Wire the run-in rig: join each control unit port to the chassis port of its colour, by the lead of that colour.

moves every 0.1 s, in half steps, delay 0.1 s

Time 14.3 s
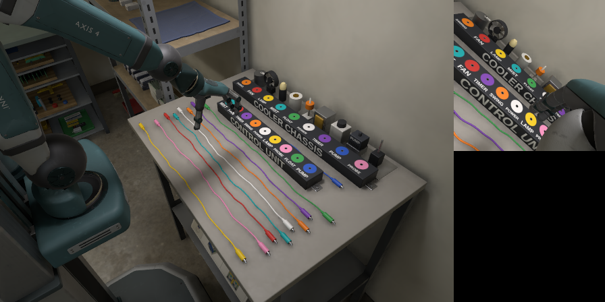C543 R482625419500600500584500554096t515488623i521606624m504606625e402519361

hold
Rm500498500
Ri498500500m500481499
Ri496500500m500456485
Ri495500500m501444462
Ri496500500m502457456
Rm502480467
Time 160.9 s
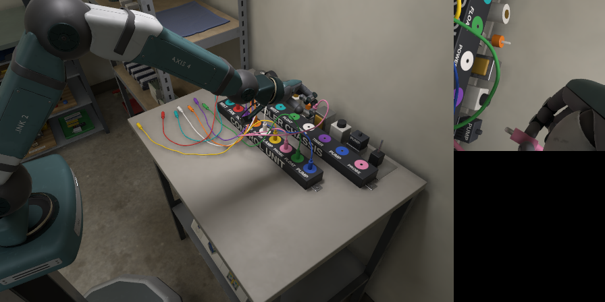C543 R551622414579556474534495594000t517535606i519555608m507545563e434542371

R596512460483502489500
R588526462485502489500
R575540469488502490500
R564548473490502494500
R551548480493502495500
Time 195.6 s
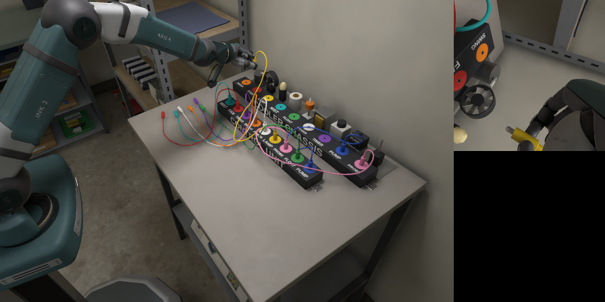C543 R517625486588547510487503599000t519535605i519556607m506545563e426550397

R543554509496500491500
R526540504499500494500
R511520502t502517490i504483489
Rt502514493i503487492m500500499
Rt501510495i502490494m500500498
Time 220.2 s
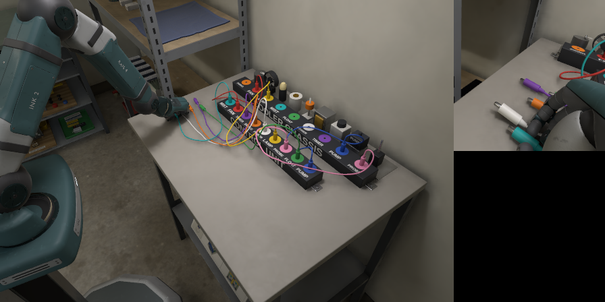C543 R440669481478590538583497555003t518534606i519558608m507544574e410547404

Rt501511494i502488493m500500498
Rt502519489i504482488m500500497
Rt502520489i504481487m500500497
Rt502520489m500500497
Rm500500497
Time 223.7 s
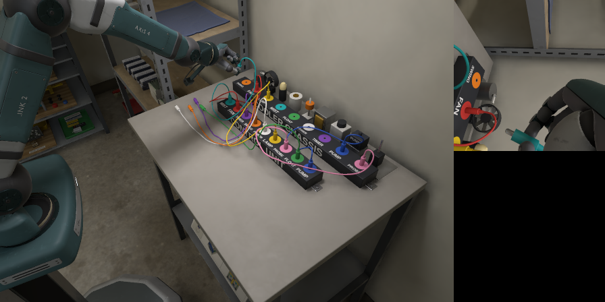C543 R504622476575565508500487599000t517536606i519556608m507546562e417538388

R608506490480494468500
R605516491481496469500
R590534492484496475500
R572552494487498480500
R550558495493500487500
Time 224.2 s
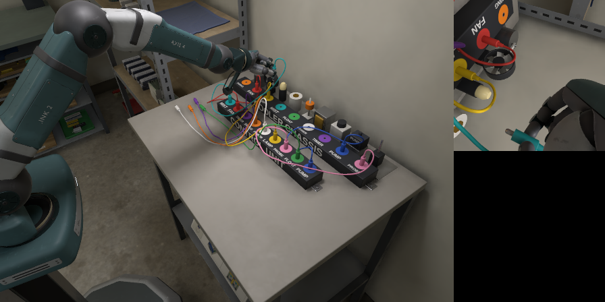C543 R531627474589545502495505600000t517536606i519556608m507546562e430551393

R530552497496500493500
R514530497t503519488i504481487
R504512499500500498500t503516491i503485490m500500499
Rt502511494i502488493
Rt502510495i502490494
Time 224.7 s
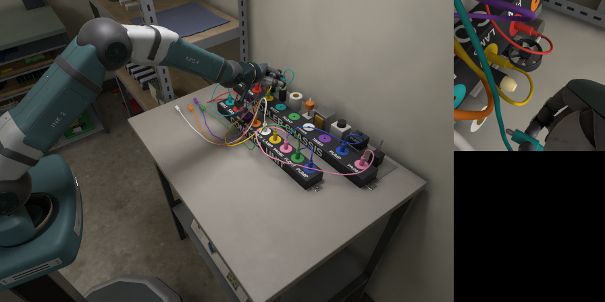C543 R537635473591541501495508600000t517536606i518556608m507546562e436560396

R500502500
R500518500m500500501
R500540498
R500560500498500502500
R500566500
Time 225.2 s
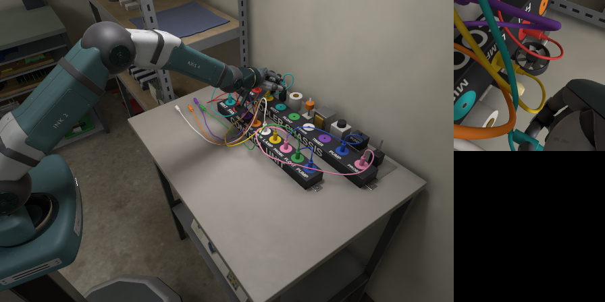C543 R537641473591541501495508600000t517535606i518556608m507546562e437562396

R498558500500500502500
R498544498t501512494i502488493
R500526500t502514493i503486492
R500516498t502516491i502484490
R497506497t503518489i500483488
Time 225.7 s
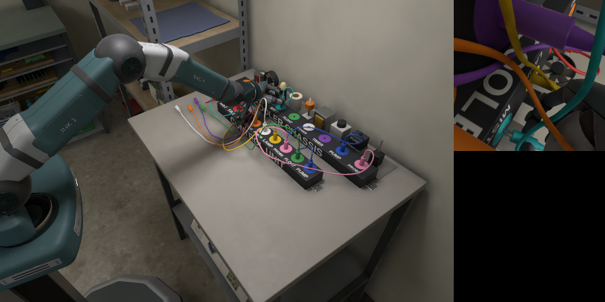C543 R537652473591542501496508600000t516535606i521555608m507546562e440570399

R494502493t503515492i502486491
R494502493t503512494i502488493m500500499
R495502495
R495504497t503514492i503486491
R498506498t503517491i504484490m500500501
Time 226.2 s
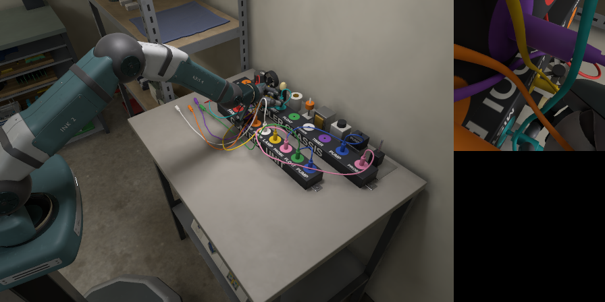C543 R535653472591542501496508600000t517535606i518556609m507546562e440569399

R499508496t503519489i504483488
R500508492t504521488i505481486
R500508492t504522486i505479484
hold
hold
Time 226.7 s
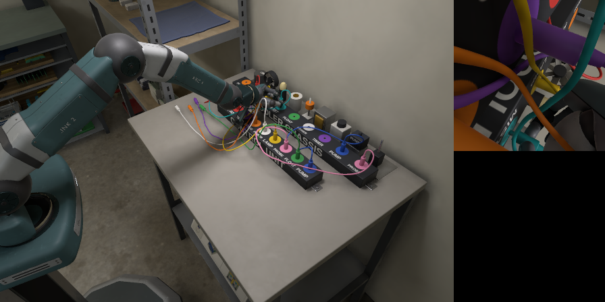C543 R535653472591542501496507600000t517536606i518557609m507546563e440569399

R501510494498500502500
R500514492
R498518492
R498522492498500500500
R499524494
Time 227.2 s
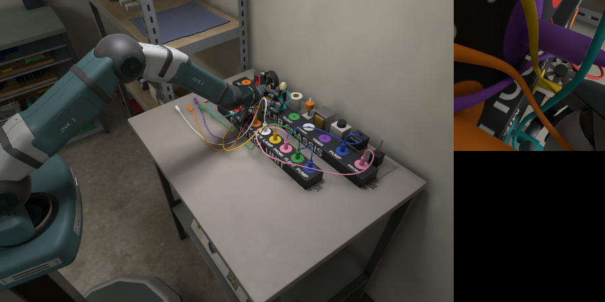C543 R535654471591542501496507600000t517537606i518557610m507546563e440569399

R499522494
R499524494
R499526494
R499528494
hold
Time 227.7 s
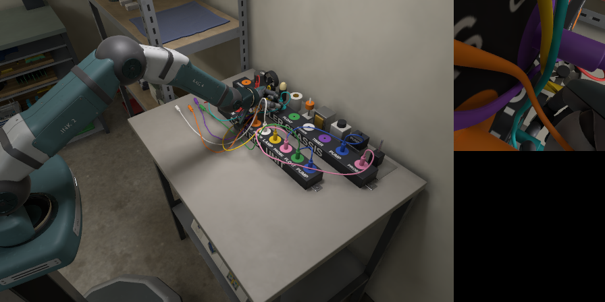C543 R535655471591541501496507600000t516537606i518557610m507546563e440570399

hold
R499514496t504518488i505479485m500499501
R500504500t503508496i503490492m500499505
R500502500t502497500i500503497m500499508
Rt501492500i499508498m499501507
Rt499491501i497508498m499500506
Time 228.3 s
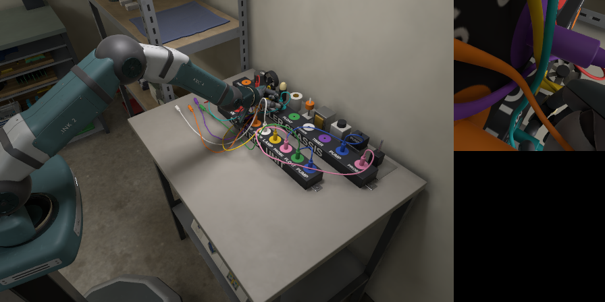C543 R535655471591542500496507600000t518536606i520558609m507544567e440570399

Rt500492501i498507500m500499505
Rt500497501
R498494500i499503500m500499501
R490476500t500501500i499502500
R482450500500498500500
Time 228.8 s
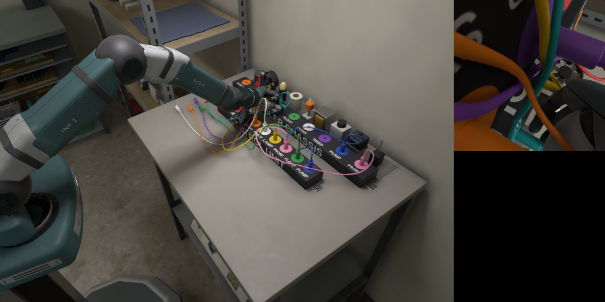C543 R535655471591542500496508600012t518528607i517566607m506543574e440570399

R482418500i499501501
R486400501
R486398503505502505500
R479412505509504514500i500498500
R471442509515508521500
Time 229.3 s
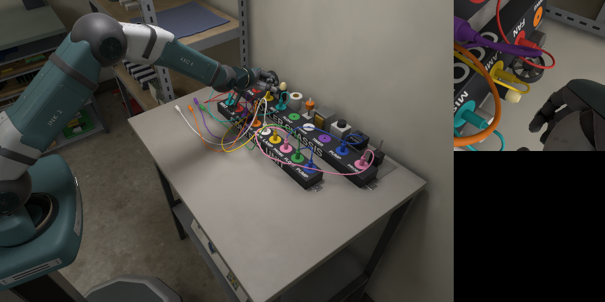C543 R531636471590543502495507600012t518528607i517568608m506543574e433556395

R463474510520510526500
R460494513521512530500i500499500
R460496515521512530500m500500501
R460496513521514530500
R458496514521514530500
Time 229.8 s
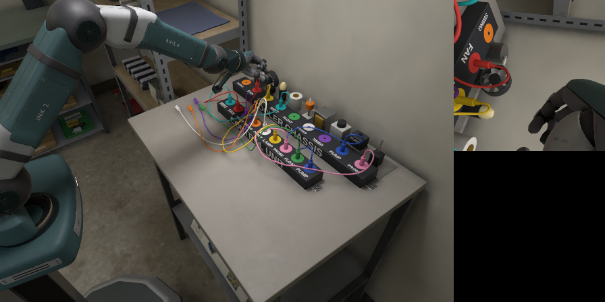C543 R521628474578562503505490599011t518529607i517566608m506543574e428548392

R456498514519514531500
R456498514519514531500
R456496514519514531500
R456498514519514531500
R454498514519516531500
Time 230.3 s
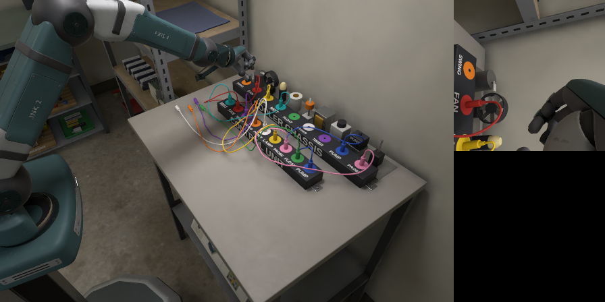C543 R510628478559581507522476595011t518529607i517566608m506543574e423545392

R454498514517516531500
R454496514517516531500
R452498515517516529500
R452500515517516529500
R454500516515518531500
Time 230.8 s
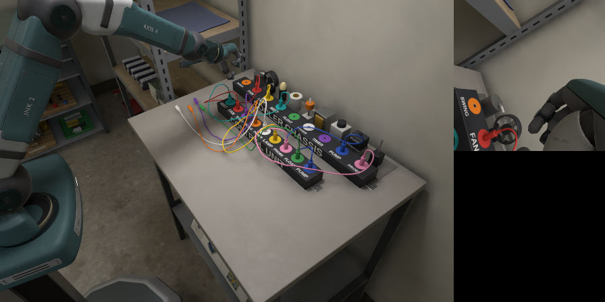C543 R497628482537592514543470585011t518529607i517566608m506543574e419541391

R454498514515518531500
R454498514515518529500
R452500515515518529500
R450500515513518532500
R452504515513520532500
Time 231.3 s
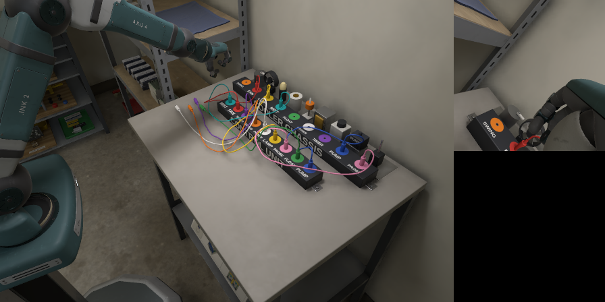C543 R484628486514596523563473573011t518529607i517566608m506543574e415539391

R452506515513520530500
R450516515513520530500
R448528516511520530500
R450552515511518528500
R454576514510516524500
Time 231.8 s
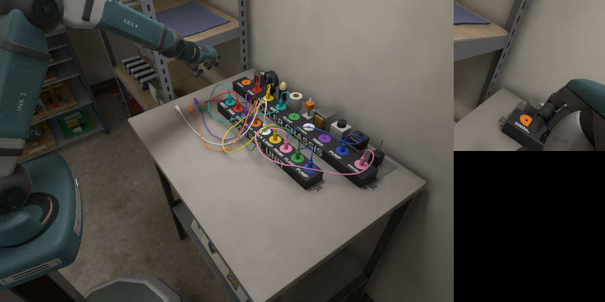C543 R470631490492594534581486557011t518529607i517566608m506543574e412538393

R465594510506512517500
R475600506503506512500
R484588504501502506500
R488566503501502504500
R492536502
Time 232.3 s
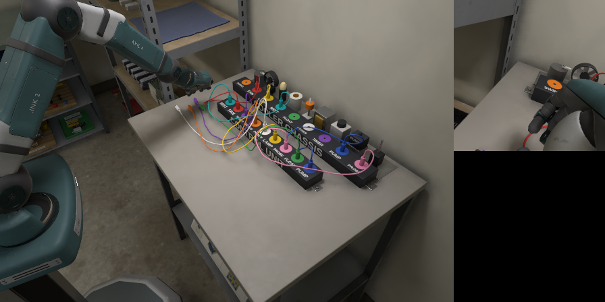C543 R462654493482590539587496549011t518529607i517566608m506543574e414547402

hold
R500500500
hold
R500502502
R492510518500498500500
